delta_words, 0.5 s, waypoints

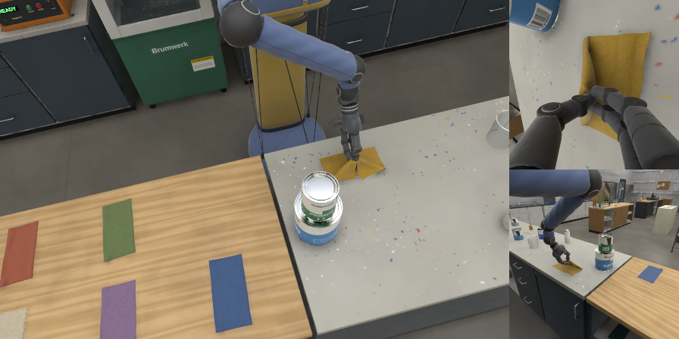R 278 1142 819, 11 86 -49, -18 51 84, 0, tips 0 -9 177, 15 4 178, -15 4 178. Camera 1210, -8 83 56, 100 9 0

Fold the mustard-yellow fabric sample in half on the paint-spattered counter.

R left 4 down 40 away 20 tipnear 1 open 1t500531481i500476487m500475486
